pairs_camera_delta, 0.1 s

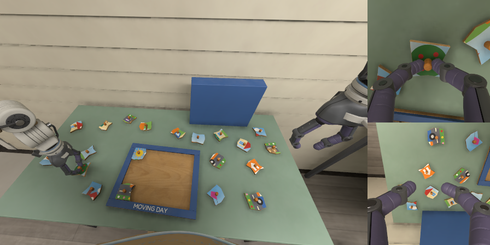R 313 56 361, 0 66 75, -100 -6 5, 33, tips 0 -25 146, 0 25 146. L -443 187 607, 0 66 75, -11 -75 66, 7, tips 0 11 146, 0 -13 147. Base. Head 5 48. Camera 633, 0 -66 -75

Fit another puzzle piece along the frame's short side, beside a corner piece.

R: position x=+0 y=+0 z=+0 rotation rx=+0.1 ry=-0.1 rz=+0.1 grip=+1 thumb thumb_x=+0 thumb_y=+0 thumb_z=+0 index index_x=+0 index_y=+1 index_z=+0 | L: position x=+51 y=-15 z=-8 rotation rx=-0.1 ry=+0.7 rz=+0.7 grip=-7 thumb thumb_x=+0 thumb_y=-6 thumb_z=-2 index index_x=+0 index_y=+8 index_z=-3 | base forward=+0 left=+0 turn_left=+0.0
